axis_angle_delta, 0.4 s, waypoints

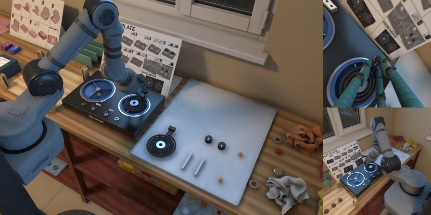R 602 -94 87, 58 -2 -81, 81 2 58, 33. Base. Camera -230 -670 982, 62 35 -70, 50 -87 1

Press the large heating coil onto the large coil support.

position: -0.3 -0.5 1.5; rotation: 0.06 0.09 -0.99 0.3; gripper: 3.4
base: 0.0 0.0 0.0
